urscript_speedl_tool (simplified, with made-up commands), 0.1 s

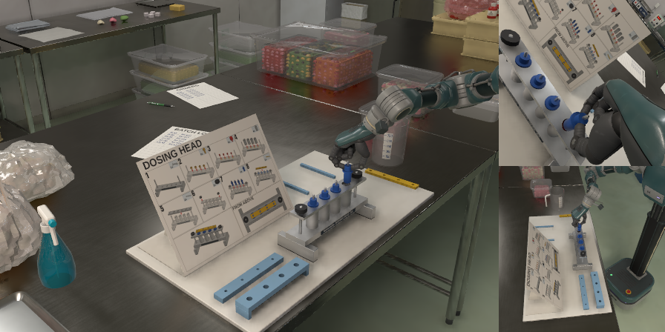R 256 691 1333, 1 100 0, -95 1 31, 5, tips 18 32 107, 18 59 109, 6 45 63, -10 43 56, -22 42 51. Base. Camera 861, -1 45 89, 100 1 0

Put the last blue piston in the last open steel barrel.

speedl(in_tool([-0.009, 0.002, 0.015, 0.00, 0.00, 0.00]), a=5)
rq_move(255)
set_thumb([0.000, 0.000, 0.000])
set_index([0.000, 0.000, 0.000])
set_middle([0.000, 0.000, 0.000])
set_ring([0.000, 0.000, 0.000])
set_little([0.000, 0.000, 0.000])
set_base([0.000, 0.000, 0.00])
